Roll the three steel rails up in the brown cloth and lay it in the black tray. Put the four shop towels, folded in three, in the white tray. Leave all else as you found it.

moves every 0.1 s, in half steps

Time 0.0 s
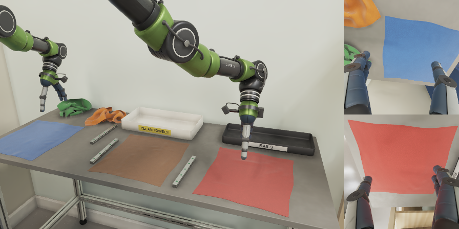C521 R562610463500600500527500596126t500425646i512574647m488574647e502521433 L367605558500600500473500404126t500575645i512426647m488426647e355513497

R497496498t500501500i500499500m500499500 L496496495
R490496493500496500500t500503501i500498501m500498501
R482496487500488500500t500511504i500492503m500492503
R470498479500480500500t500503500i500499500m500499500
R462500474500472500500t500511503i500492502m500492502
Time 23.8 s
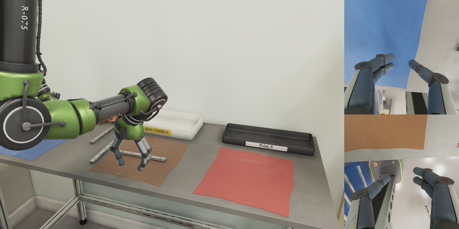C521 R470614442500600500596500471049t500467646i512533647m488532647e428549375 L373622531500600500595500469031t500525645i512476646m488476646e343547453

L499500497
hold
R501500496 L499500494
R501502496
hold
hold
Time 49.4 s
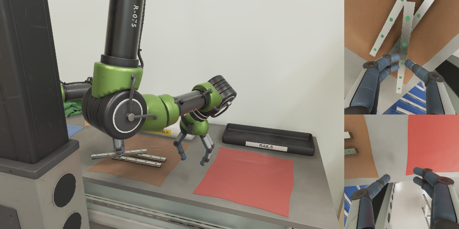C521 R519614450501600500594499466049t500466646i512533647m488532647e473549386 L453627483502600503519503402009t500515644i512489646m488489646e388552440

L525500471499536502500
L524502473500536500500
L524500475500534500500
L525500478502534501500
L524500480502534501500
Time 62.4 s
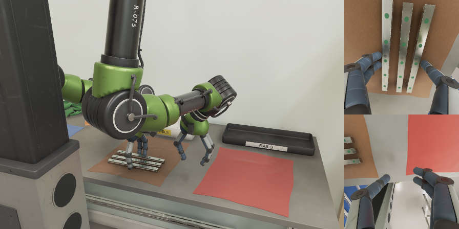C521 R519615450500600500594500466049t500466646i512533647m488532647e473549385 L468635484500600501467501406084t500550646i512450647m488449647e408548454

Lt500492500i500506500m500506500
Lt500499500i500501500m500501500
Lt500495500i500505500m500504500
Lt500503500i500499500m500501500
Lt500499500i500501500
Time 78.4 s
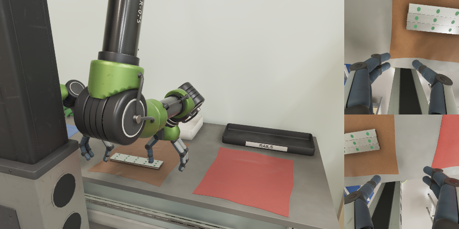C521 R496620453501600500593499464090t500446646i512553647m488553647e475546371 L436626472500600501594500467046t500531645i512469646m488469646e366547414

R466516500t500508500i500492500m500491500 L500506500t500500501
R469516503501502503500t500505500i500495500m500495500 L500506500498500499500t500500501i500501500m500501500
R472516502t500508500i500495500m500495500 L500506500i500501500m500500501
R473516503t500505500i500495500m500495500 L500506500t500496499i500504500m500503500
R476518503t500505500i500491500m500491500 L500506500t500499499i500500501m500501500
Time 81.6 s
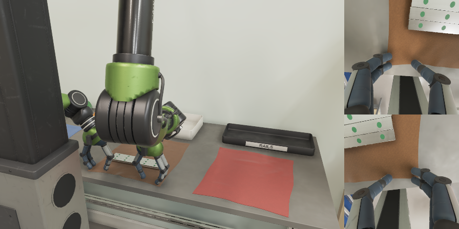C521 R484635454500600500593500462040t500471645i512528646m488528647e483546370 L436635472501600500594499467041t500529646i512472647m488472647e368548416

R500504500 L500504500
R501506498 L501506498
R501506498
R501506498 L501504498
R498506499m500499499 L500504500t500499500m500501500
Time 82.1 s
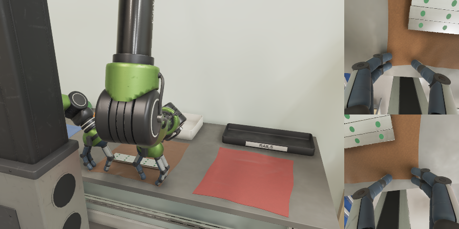C521 R484636454500600500593500462040t500471645i512528646m488528647e483546370 L436635472501600500594499467041t500529646i512472647m488472647e368548416

R497506501t500505499i500496499m500495499 L501506498t500493498i500505499m500506499
R494506501t500514496i500490497m500489497 L503506499t500485495i500511497m500511497
R494504501t500523492i500482495m500482495 L506504499t500476491i500519494m500519494
R494504501t500528487i500478492m500477492 L507502497t500473488i500522492m500522492
R495500504t500520491i500482495m500482494 L507500497t500482493i500517495m500516495
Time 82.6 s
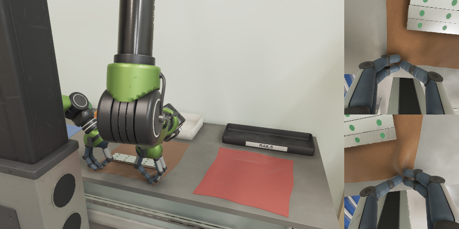C521 R483636454500600500593500462000t500497636i512509640m488507641e484546370 L437636472501600500594499467000t500502636i512492640m488493640e368548417

R493502503t500507499i500491499m500491499 L507500497t500515508i500490505m500490505
R494502501t500499504i500498502m500498502 L507502497i500486507
R493504500t500497504i500500502m500500502 L507504497t500516508i500490505m500490505
R494506501t500494504i500502501m500502501 L505506496i500496502
R493508500t500491505i500505502m500506502 L504508498t500502502i500499502m500500502
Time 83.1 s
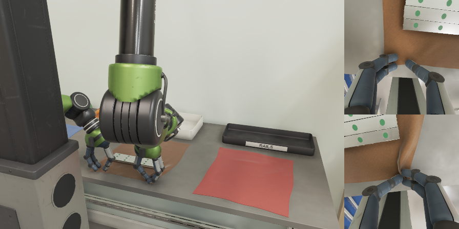C521 R482637455500600500593500462000t500493641i512508643m488507643e485546370 L438636472501600500594499467015t500516644i512484645m488484645e368548418

R493508503t500489505i500508503m500509503 L505506496t500494498i500504499m500504499
R494506501t500491504m500507503 L505506496t500485493i500512496m500511496
R494506501t500497502i500502502m500502502 L505504496t500476487i500520492m500519492
R494506501t500505498i500495499m500495499 L507502497t500479488i500518492m500517492
R493506500t500515493i500488496m500487495 Lt500486493i500514494m500513495
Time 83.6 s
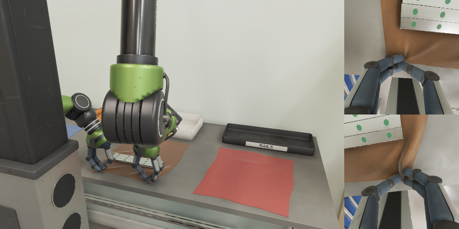C521 R481636455500600500593500462000t500492642i512509644m488508644e486547370 L439637471501600500594499467000t500501638i512496642m488495642e368549418

R493504500t500522487i500482492m500481491 L507502497m500512495
R493502500t500519489i500485493 L507502497t500487493i500513494m500513495
R493502500i500485493m500485493 Lt500486492i500514494m500514494
R493502500m500485493 L505504496i500514493
R494504501 L505504496t500485491m500514493
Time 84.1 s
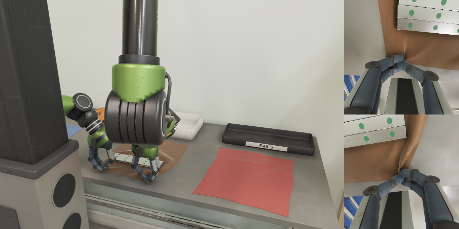C521 R480637456500600500593500462000t500496640i512506643m488505643e487547370 L441636471501600500594499467000t500500638i512496643m488497643e368549419

Rt500518489 Li500515493
Lm500514493
R498504499
Lt500485492
Li500515492
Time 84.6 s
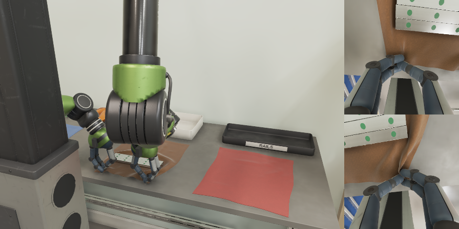C521 R479637456500600500593500462000t500496640i512506643m488505643e487547371 L441636471501600500594499467000t500499639i512496643m488497643e368549420

hold
Lt500485491i500516492m500515492
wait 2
Lt500485491
R498502499 L498504499
R500498500 L498500499
R501494503 L499496502i500517491
R501488503 L499490502m500516491
R501484506m500485493 L499486504t500484490m500515492
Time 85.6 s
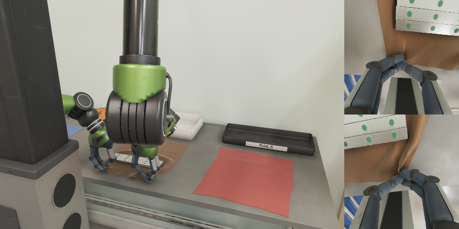C521 R479636456500600500593500462000t500496640i512506643m488505643e487547371 L441636471501600500594499467000t500499639i512498643m488498643e368549419

R501482506 L499482504
R501482506i500485493 L501480506
R502482504t500519489 L502480504
R502482504 L502482504
R501482503m500485492 L502484504m500515492
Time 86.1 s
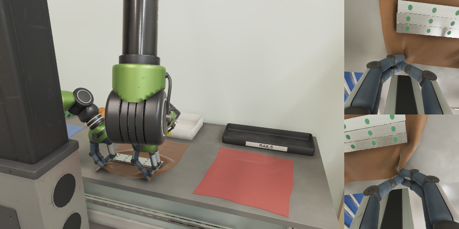C521 R480632457500600500593500462000t500496641i512506643m488504643e487547370 L441632472501600500594499467000t500498639i512498643m488498643e368549419

R501486503i500484493m500484492 L501488503
hold
Ri500484492
Rt500520488
Ri500484492
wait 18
R501494503 L501494503
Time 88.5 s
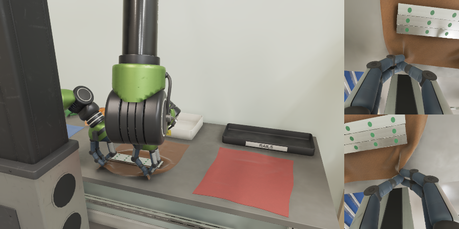C521 R480631458500600500593500462000t500496641i512505644m488504644e487547370 L442631473501600500594499467000t500498639i512498643m488498643e368549419

R501486506497500501500 L503488507497500501500
R503480509496500502500 L503484509496500502500
R505478513493500503500 L504482512493500503500
R506478516493500503500 L504480515493500503500
R506478516493500503500 L505480518493500503500
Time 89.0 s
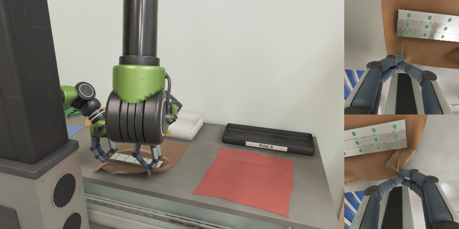C521 R481628460499600497593500462000t500496641i512506644m488504644e487547373 L442628475500600497594499467000t500498639i512498643m488498643e370549420

R506478519493500503500 L506480519493500503500t500509507i500496504m500497504
R505482513494500501500 L505486513493500503500t500508507i500498504m500498504
Lt500505505i500500502m500500502
Lt500500501i500504498m500504498
L500498500t500494497i500509496m500508496
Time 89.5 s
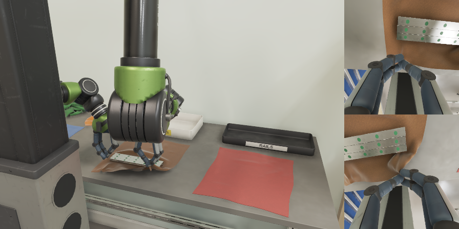C521 R482625462498600494593500462000t500496641i512506644m488504644e487548376 L443626477498600493594499467000t500502644i512496647m488496647e373550422

Lt500499499i500504498m500504498
Lt500503501i500501500m500501500
hold
Lt500502501
Lm500501499
Lt500502501i500501499
Lm500500499
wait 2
Lt500509503i500494502m500494502
Lt500525508i500472507m500478506
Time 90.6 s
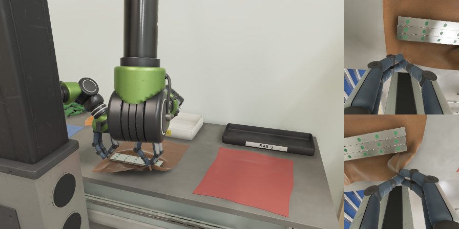C521 R482625462498600494593500462000t500496641i512506644m488504644e487548376 L443626477498600493594499467000t500507645i512493648m488493647e373550423

Lt500553508i500457507m500454507
Lt500559500i500441499m500449502
Lt500546495i500459496m500451495
Lt500526493i500475495
Li500486495m500483495
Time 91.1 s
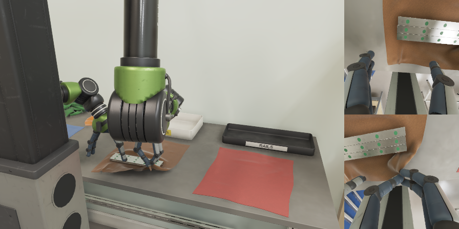C521 R482625462498600494593500462000t500496641i512506644m488504644e487548376 L443626477498600493594499467125t500573647i512432650m488429649e373550423

Lm500494497
Lt500499499i500498497m500501498
Lt500496501i500502500m500503500
L497500498t500499500i500501499m500501499
Lt500496502i500503501m500502501
R499500497 L495500497503500499500t500487504i500510503m500509503
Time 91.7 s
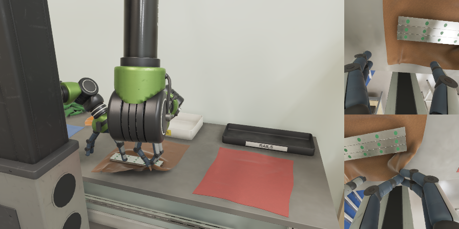C521 R482625462498600494593500462000t500496641i512506644m488504644e487548376 L443626477498600493594499467126t500572646i512429647m488429647e373550422

L496500495t500496500i500504500m500504500
L496500495t500500498
R497500498 L496500495t500503497i500500498m500499498
R497502498 L495500497503500499500t500499499i500502499m500501499
L495500497t500497499i500503499m500503499
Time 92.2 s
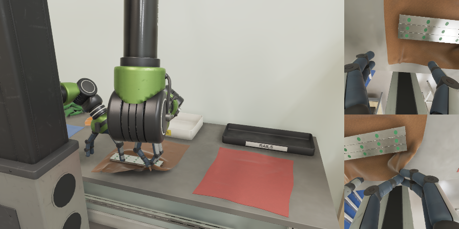C521 R481625462498600494593500462000t500496641i512506644m488504644e487548376 L442626476498600494594500467115t500567646i512435647m488434647e372550421

R499502497 L495500497t500496500i500504500m500506500
R499502497 L496500495503500499500t500496500i500504500m500504500
R498502496 L495502494t500495500i500505500m500504500
R498504496 Li500505500m500504500
L496502495503500499500t500494500i500505500m500506500
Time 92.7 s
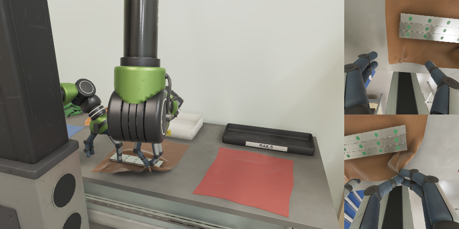C521 R481626461498600494593500462000t500496641i512505644m488504644e487548375 L441626476499600496594500467101t500560646i512442647m488441647e371549420

R498504496 L496502495i500505500
R498504496 L497502493t500494500i500507500m500506500
R498504496 L497502493503500499500t500491500i500505500
R498504496 Lt500494500i500507500m500506500
R498504496 L498502496504500498500t500496500m500510500
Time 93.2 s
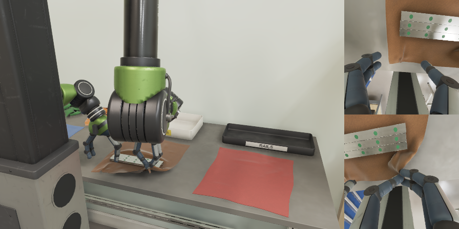C521 R481627461498600494593500462000t500496641i512505644m488504644e487548375 L441627475499600498594500467084t500550646i512450647m488449647e370549419

R496504495 L498504496t500494500i500507500m500506500
R496504495 L499504494t500495500m500505500
R498504496 L497504493t500494500i500505500m500505500
R498504496 L497504493503500499500t500495500i500505500
R498504496 Lt500495500i500505500m500505500
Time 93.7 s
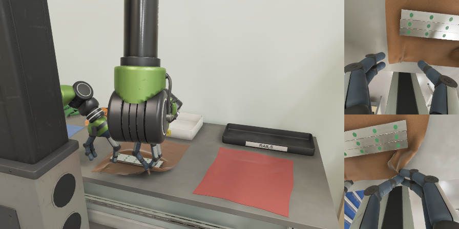C521 R480628460498600494593500462000t500496641i512505644m488504644e487548375 L441627474500600499594500467068t500543646i512458647m488458647e369549418

R498504496 L499504494t500495500i500505500m500505500
R498504496503500499500 L499504497t500495500i500505500m500505500
R498504496506500499500 L501506496t500495500i500505500m500505500
R496506495507500497500 L501508496t500495499
R497506493507500497500 L501508496t500498500i500502500m500502500
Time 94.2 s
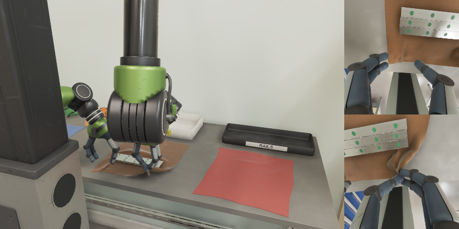C521 R480629460498600496593500462000t500496641i512505644m488504644e487548374 L440628473500600500594500467054t500536646i512465647m488464647e368548418

R497506493507500497500 L501510496t500494499i500505499m500505499
R498504496507500497500 L502510497t500499500i500502500m500502500
R498504496 L502508497
R498504496506500499500 L502506497
R499502497503500499500
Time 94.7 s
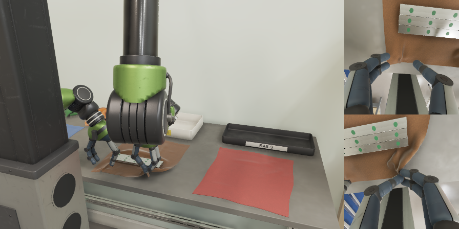C521 R480630459500600500593500462000t500496641i512505644m488504644e487547371 L441630473500600500594500467049t500533645i512467647m488467647e368549419

hold
hold
L500504500
L500508500
R498500499 L500512500
L500514500
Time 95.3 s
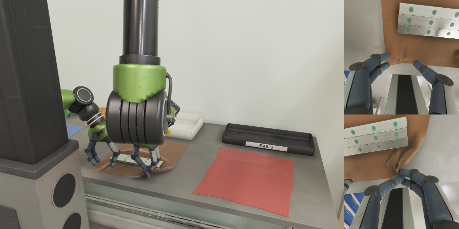C521 R480630459500600500593500462000t500496641i512505644m488504644e487547371 L441631473500600500594500467049t500534645i512467647m488467647e368549419

L500516500
L500516500501500498500
L500516500
L500514500
L500510500
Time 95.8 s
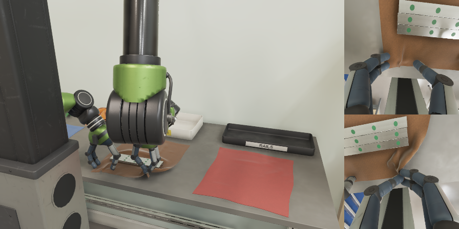C521 R480630459500600500593500462000t500496641i512505644m488504644e487547371 L441635473500600500594500467049t500534645i512467647m488467647e369549420

hold
hold
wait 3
L500504500
L500506500
L500508500
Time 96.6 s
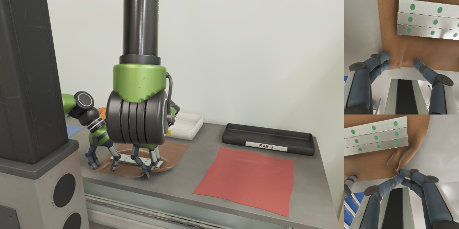C521 R480630459500600500593500462000t500496641i512505644m488504644e487547371 L441636473500600500594500467049t500534645i512467647m488467646e369549420

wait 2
Li500499500
L500504500
L501504498t500497500i500502500m500502500
Lt500490498i500508499m500508499
L502504497t500480495i500516497m500515497
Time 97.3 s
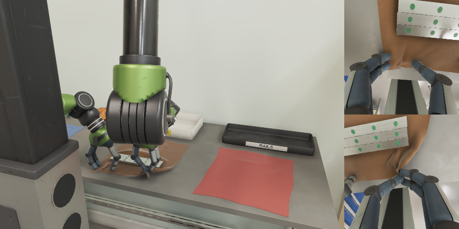C521 R480630459500600500593500462000t500496641i512505644m488504644e487547371 L441636473500600500594500467039t500528644i512471646m488471646e369549420

L504504498t500472489i500523494m500523494
Lt500478492i500519495m500519495
L506502499t500491498i500510498m500511498
L504502498t500501503i500502501m500502501
L505502496t500510505i500493503m500494503
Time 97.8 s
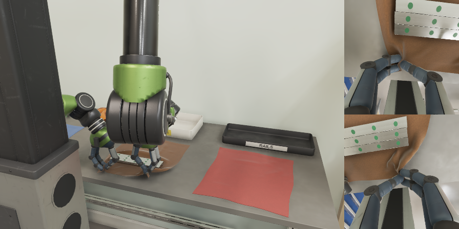C521 R480630459500600500593500462000t500496641i512505644m488504644e487547371 L442636473500600500594500467000t500506638i512491642m488490642e369549421

Lt500516506i500488504m500488504
L504500498t500517506i500487504m500487504
L502502497t500510504m500490504
L502506497t500506503i500492503m500492503
L502508497t500500501i500500501m500499501
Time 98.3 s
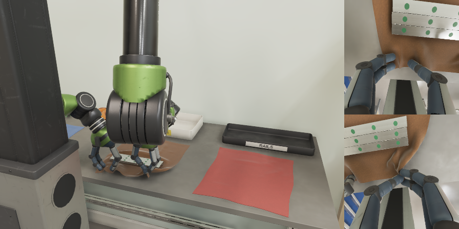C521 R480630459500600500593500462000t500496641i512505644m488504644e487547371 L443636472501600501594499467025t500522645i512479646m488479646e369549421

L502508497t500491498i500507499m500506499
L502506497t500482493i500515496m500514496
Lt500474487i500522492m500521492
L504502498t500479489i500519493m500518493
L504502498t500491496i500510496m500510497
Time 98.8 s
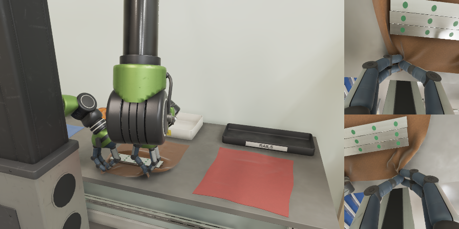C521 R480630459500600500593500462000t500496641i512505644m488504644e487547371 L444637472501600500594500467000t500504638i512493642m488492642e369549422

L504502498t500495499i500507498m500507499
L502504497t500496500i500505499m500505499
L502506497t500493498i500508498m500508498
L502508497
L503508495t500488494i500512495m500512495
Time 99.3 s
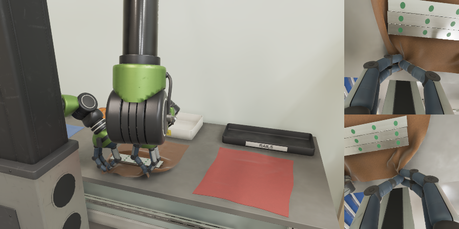C521 R479630459500600500593500462000t500496641i512505644m488504644e487547371 L445636472501600501594500467000t500504640i512493644m488492643e370549422

L503506495
L503506495t500484491i500516493m500516493
L502506497t500483490i500517492
L502506497m500517492
L502506497
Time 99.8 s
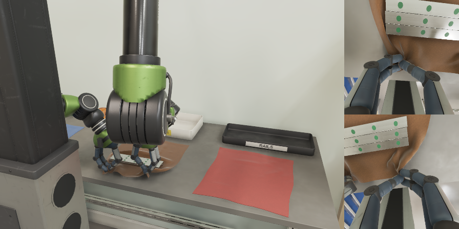C521 R480630459500600500593500462000t500496641i512505644m488504644e487547371 L445636472501600501594500467000t500504640i512493644m488493643e369550422

L502506497
L502504497
hold
L499506497
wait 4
R502496501 L498502499499500502500
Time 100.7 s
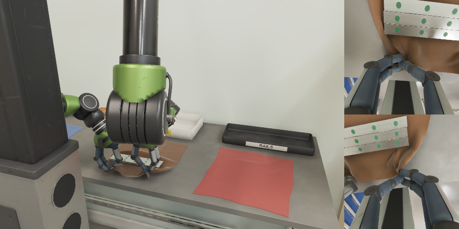C521 R480630459500600500593500462000t500496641i512505644m488504644e487547371 L446636471501600501594500467000t500504640i512493644m488493643e370550423

R502494504497500501500 L500496500
R503492507 L501492503497500501500
R503492507496500502500 L502488504497500501500
R503492507496500502500 L501484506497500501500
R503492507 L501484506497500501500
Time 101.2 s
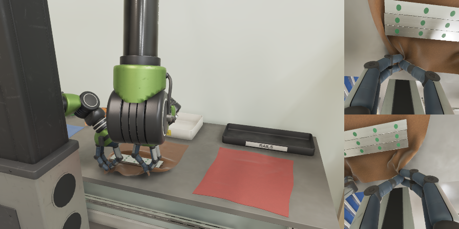C521 R480629460499600498593500462000t500496641i512505644m488504644e487547372 L446635472500600499594500467000t500504640i512494644m488493643e370550423

R502492508497500501500 L501484506496500502500
R503492507497500501500 L503484507
R503490509494500501500 L504484508
R504490508 L504486508497500501500
R503490509494500501500 L503486507497500501500
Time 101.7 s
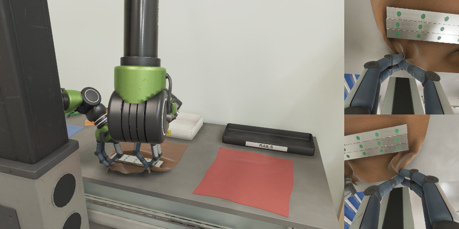C521 R481627462498600496592500462000t500496641i512505644m488504644e487548375 L447632473499600497594500467000t500504640i512494644m488493643e371550424

R503492509 L503486507496500502500
R503492509496500502500 L503486507
R503492509496500502500 L503486509496500502500
R503492509494500501500 L503486509
R504490512494500501500 L503488509496500502500
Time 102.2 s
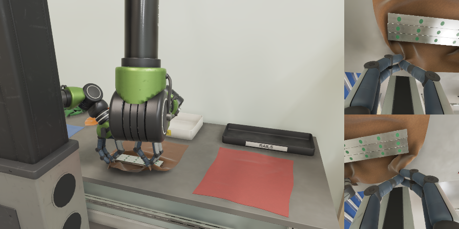C521 R481626463497600493592500462000t500496641i512505644m488504644e487549378 L447630475498600495594500467000t500504640i512493644m488493643e373551425

R504490512494500501500 L503488509
R505490513496500502500 L503490509496500502500
R504492512496500502500 L503490509496500502500
R504492512494500501500 L504490508494500501500
R505492513494500501500 L506490509494500501500
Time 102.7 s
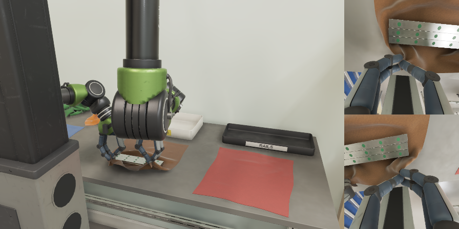C521 R482624466496599490593499462000t500496641i512505644m488504644e487550382 L448628477497600492594500467000t500504640i512493644m488493643e375551427

R505492513494500501500 L506490512494500501500
R505492513493500503500 L505492513494500501500
R505492513 L504492512495500504500
R505494513495500504500 L504492512495500504500
R504496512493500503500m500483491 L504492512493500503500
